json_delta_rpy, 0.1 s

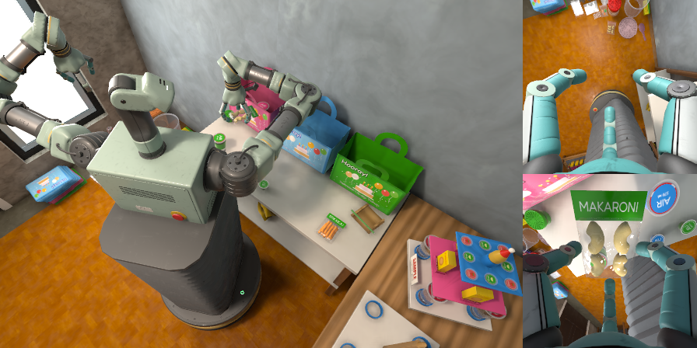R 447 -90 222, 1 -1 -100, -99 -13 -1, 74, tips 0 -50 147, 41 23 147, -33 19 146. L 370 471 373, 25 19 -95, 94 -27 19, 71, tips 0 44 146, 38 -22 147, -38 -22 146. Base. Camera -367 -363 1033, 56 12 -82, 20 -98 0

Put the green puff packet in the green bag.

{"right": {"position": {"x": -4.4, "y": -24.0, "z": 12.2}, "rotation": {"roll": 0.0, "pitch": 0.0, "yaw": -2.6}, "grip": 0.41}}
